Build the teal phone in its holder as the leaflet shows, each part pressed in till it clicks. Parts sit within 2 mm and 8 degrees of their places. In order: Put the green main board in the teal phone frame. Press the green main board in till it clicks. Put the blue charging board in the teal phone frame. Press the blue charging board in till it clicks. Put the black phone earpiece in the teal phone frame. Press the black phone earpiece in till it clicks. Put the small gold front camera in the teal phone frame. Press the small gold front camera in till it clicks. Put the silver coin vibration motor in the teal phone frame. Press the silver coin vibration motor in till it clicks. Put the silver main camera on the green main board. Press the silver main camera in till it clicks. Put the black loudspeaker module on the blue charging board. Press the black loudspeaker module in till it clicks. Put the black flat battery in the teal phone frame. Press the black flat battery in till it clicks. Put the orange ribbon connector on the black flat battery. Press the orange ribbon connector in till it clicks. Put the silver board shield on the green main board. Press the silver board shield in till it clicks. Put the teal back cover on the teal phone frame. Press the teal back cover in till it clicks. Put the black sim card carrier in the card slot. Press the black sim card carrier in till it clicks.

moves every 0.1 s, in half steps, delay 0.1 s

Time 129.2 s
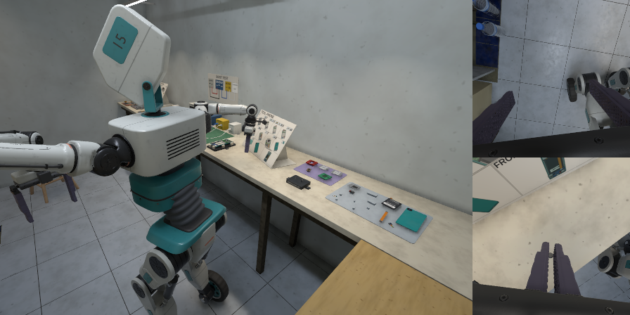C525 R511649586485599501485499401009e446580585 L333638416500600500551500586128e352549346

R442546581505488533500
R457544562505490527500
R479538533505496513500
R493530513503500505500
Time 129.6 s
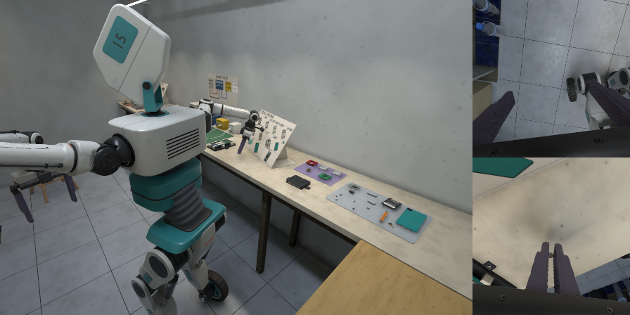C525 R502658599466594502492499400009e452578585 L333638416500600500551500586128e352550346

R497522504
R503516501
R502510499
R502506499
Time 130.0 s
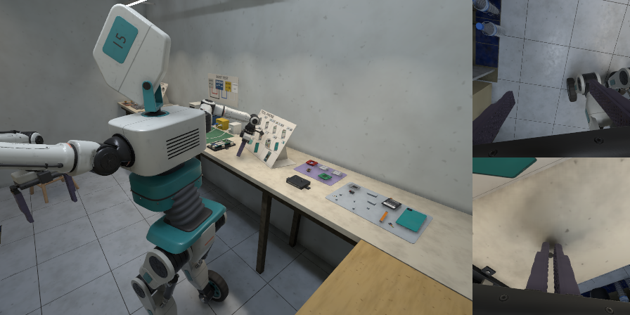C525 R501662600465594503492500400009e454579585 L333638416500600500551500586128e352550346

R500504500
hold
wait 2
R500502500
R500502500500500500508
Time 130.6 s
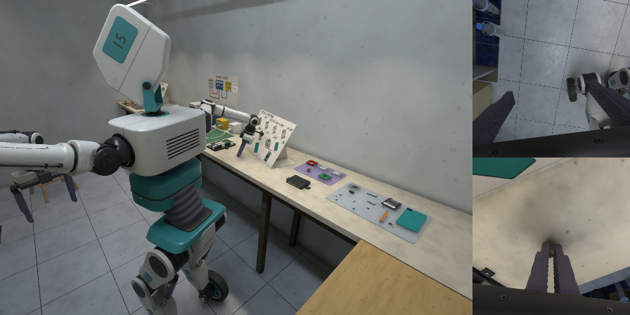C525 R502663600465594503492500400009e454579585 L333638416500600500551500586128e352549346

hold
hold
hold
hold
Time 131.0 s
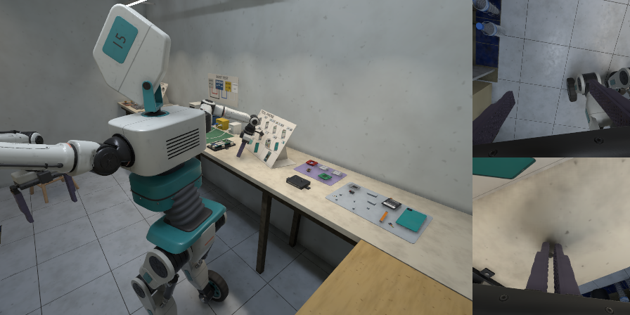C525 R502663600465594503492500400017e454579585 L333638416500600500551500586128e352549346

hold
hold
hold
R500494500
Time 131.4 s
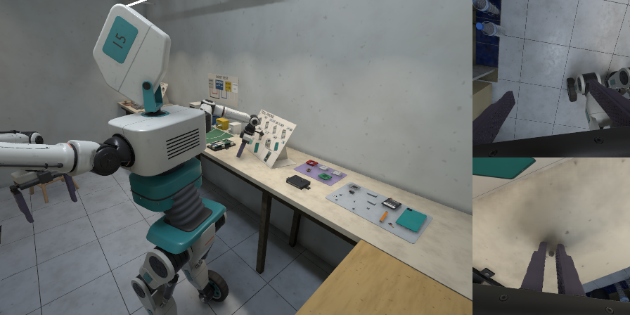C525 R502663600465594503492500400017e454579585 L333638416500600500551500586128e352549346

R500486500501500497504
R500488500499500485500
R502492499498500470500
R499494498498500465500e417522486
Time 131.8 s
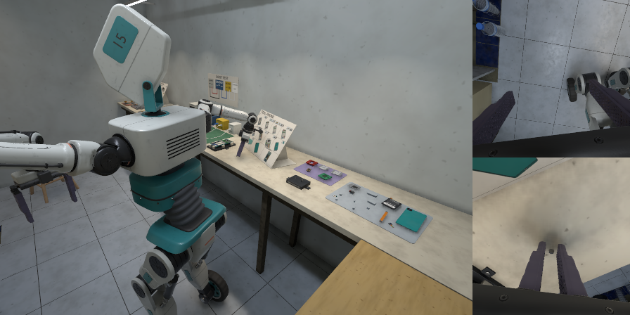C525 R502661599477597502492500400021e445579585 L333638416500600500551500586128e352549346

R499494498498500465500
R502494499495500464500
R502494499495500464500
R499496498496500466500
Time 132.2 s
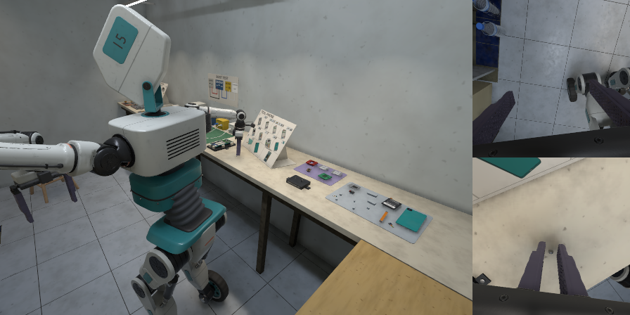C525 R502659599504600500492500400021e427585579 L333638416500600500551500586128e353550346

R500496500498500465500
R500498500498500465500
R497498499496500466500
R497498499495500464500
